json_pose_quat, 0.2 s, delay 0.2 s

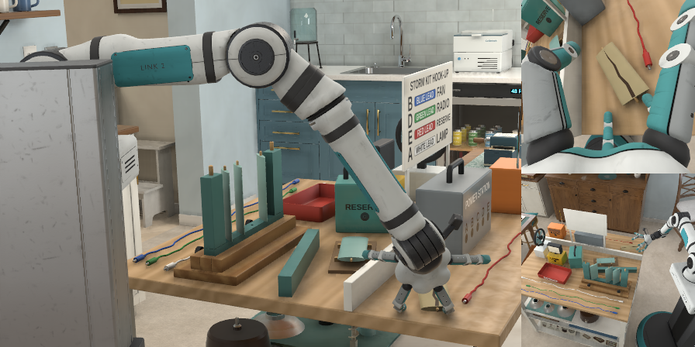R 234 -639 63, 84 -13 -53, -53 8 -85, 128, tips 0 -72 147, 112 -36 130, 42 58 147, -42 58 147, -113 -37 129. Base. Camera -1334 -474 620, 97 9 -21, 8 -100 -4
{"arm": {"position": [0.234, -0.639, 0.063], "rotation": [0.314, -0.569, 0.665, -0.368], "gripper": 0.128, "thumb": [0.000, -0.072, 0.147], "index": [0.112, -0.036, 0.130], "middle": [0.042, 0.058, 0.147], "ring": [-0.042, 0.058, 0.147], "little": [-0.113, -0.037, 0.129]}, "base": [0.000, 0.000, 0.000]}

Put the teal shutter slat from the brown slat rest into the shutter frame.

{"arm": {"position": [0.235, -0.640, 0.067], "rotation": [0.315, -0.569, 0.665, -0.368], "thumb": [0.000, -0.071, 0.147], "index": [0.113, -0.037, 0.128], "ring": [-0.043, 0.059, 0.146], "little": [-0.112, -0.037, 0.130]}}
